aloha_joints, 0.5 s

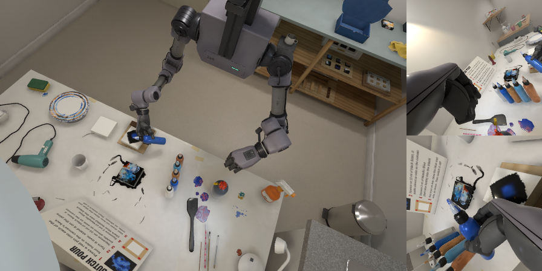R joints -15 13 121 42 -60 102, 449 -193 873, 45 88 -12, 44 -34 -83, 33, tips 15 20 124, 22 67 126, 5 69 126, -13 69 122, -31 63 109. L joints 15 26 137 56 -86 -7, 480 201 1084, 27 -26 -93, -65 66 -37, 0, tips 21 -44 80, 20 -47 125, 5 -44 74, -11 -40 66, -27 -38 60. Torso joints 462. Base. Camera 849 126 1914, -47 -7 -88, -40 90 14
[0.270, 0.450, 2.383, 0.982, -1.503, -0.128, 0.00, 0.021, -0.044, 0.080, 0.020, -0.047, 0.125, 0.005, -0.044, 0.074, -0.011, -0.040, 0.066, -0.027, -0.038, 0.060, -0.255, 0.229, 2.108, 0.736, -1.048, 1.773, 0.34, 0.015, 0.020, 0.124, 0.022, 0.067, 0.126, 0.005, 0.069, 0.126, -0.013, 0.069, 0.122, -0.031, 0.063, 0.109, 0.462, 0.000, 0.000, 0.000]

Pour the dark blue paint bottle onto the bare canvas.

[0.270, 0.451, 2.383, 0.985, -1.501, -0.127, 0.00, 0.021, -0.044, 0.080, 0.021, -0.048, 0.125, 0.005, -0.044, 0.074, -0.011, -0.040, 0.066, -0.027, -0.038, 0.060, 0.014, 0.028, 1.823, 0.720, -0.966, 1.102, 0.19, 0.015, 0.031, 0.123, 0.022, 0.062, 0.124, 0.005, 0.063, 0.124, -0.013, 0.067, 0.121, -0.032, 0.063, 0.109, 0.462, 0.000, 0.000, 0.000]
